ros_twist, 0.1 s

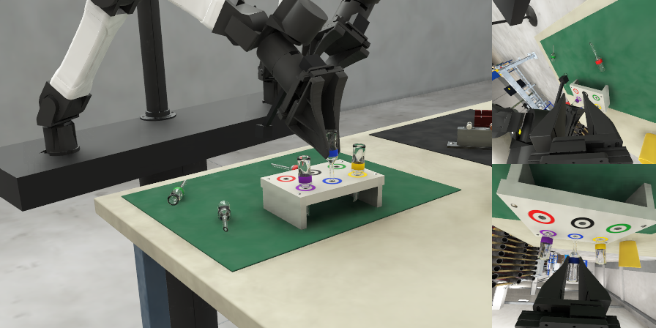R 611 -113 101, 81 -7 -58, 9 100 1, 19. L 447 15 175, 6 -69 -72, 33 69 -64, 32. Camera 1193 -773 359, -73 62 -30, 66 75 -5

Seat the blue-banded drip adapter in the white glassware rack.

right_twist: {linear: {x: 0.000, y: 0.000, z: -0.014}, angular: {x: 0.01, y: -0.02, z: 0.00}}
right_gripper: {position: 0.015}
left_twist: {linear: {x: 0.000, y: 0.000, z: 0.000}, angular: {x: 0.00, y: 0.00, z: 0.00}}
left_gripper: {position: 0.032}
